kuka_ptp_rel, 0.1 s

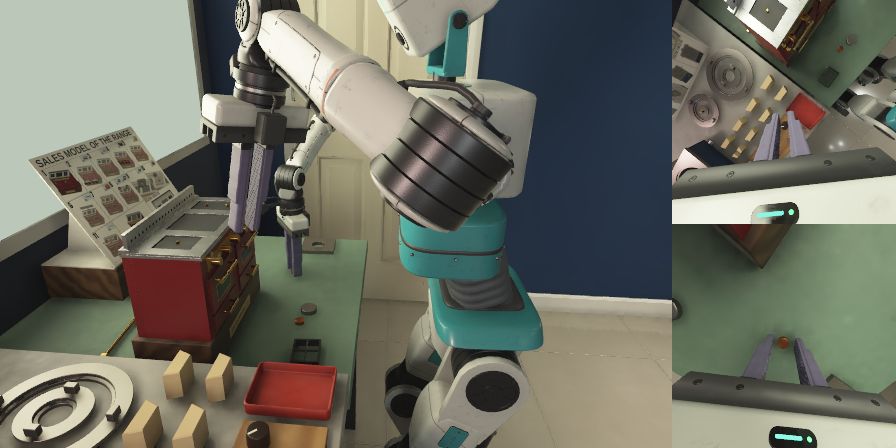R joints 93 38 -123 107 82 -59 39, 412 -187 15, 0 0 -100, 51 -86 0, 38. L joints 136 73 -101 122 -70 103 5, 363 319 362, 20 0 -98, -69 -71 -14, 14. Torso joints 364. Base. Camera 169 871 592, 11 -92 -38, -99 -12 -1

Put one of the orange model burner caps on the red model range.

R: GRIP(0.2)
